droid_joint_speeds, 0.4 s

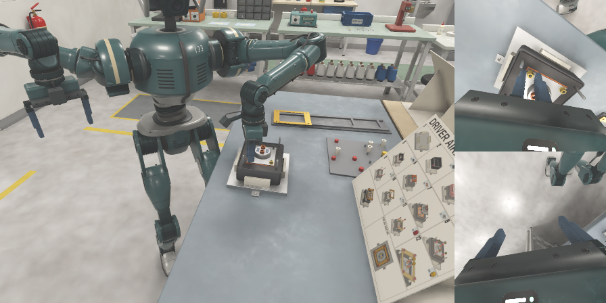R joints 41 115 -20 132 -60 94 -161, 250 -379 235, 0 0 -100, -18 98 0, 110. L joints 104 32 -108 110 -83 76 -39, 413 101 88, 1 0 -100, -92 40 -1, 18. Torso joints 381. Base. Camera 1041 -309 604, -74 38 -56, 46 89 1

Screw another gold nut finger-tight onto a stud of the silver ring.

[0.00, 0.00, 0.00, 0.00, 0.00, 0.00, 0.00, 0.00, 0.08, -0.02, -0.10, 0.00, 0.06, -0.08, 2.16, 0.84, -0.001, 0.000, 0.000, 0.000]
